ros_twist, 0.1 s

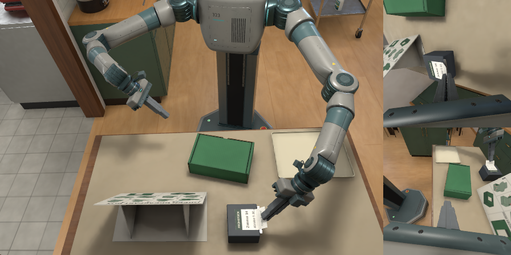R 567 -179 206, -2 64 -77, 100 3 0, 0. L 863 283 109, 36 -49 -79, -20 79 -58, 3. Base. Camera 1316 250 1138, -58 -25 -77, -28 96 -10

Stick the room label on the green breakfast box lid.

right_twist: {linear: {x: 0.004, y: -0.005, z: -0.001}, angular: {x: 0.00, y: 0.00, z: 0.00}}
right_gripper: {position: 0.001}
left_twist: {linear: {x: 0.002, y: -0.005, z: -0.001}, angular: {x: 0.00, y: 0.00, z: 0.00}}
left_gripper: {position: 0.000}
cmd_vel: {linear: {x: 0.000, y: 0.000}, angular: {z: 0.00}}
